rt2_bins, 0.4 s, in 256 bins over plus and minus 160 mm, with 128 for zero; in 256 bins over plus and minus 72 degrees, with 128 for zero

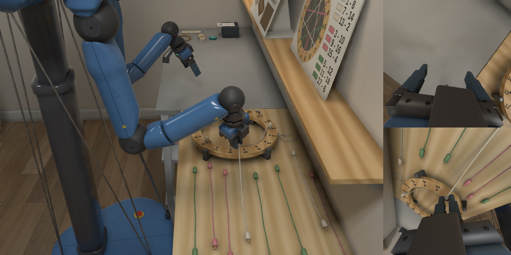R 466 -185 882, 18 35 -92, -76 -55 -35, 13. L 388 403 903, 42 20 -89, 37 -93 -3, 94. Base. Camera 215 -1175 1578, 9 84 -53, 99 -12 -2

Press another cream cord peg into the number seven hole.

0 113 168 126 92 108 163 255 128 128 128 128 128 128 0 128 128 128
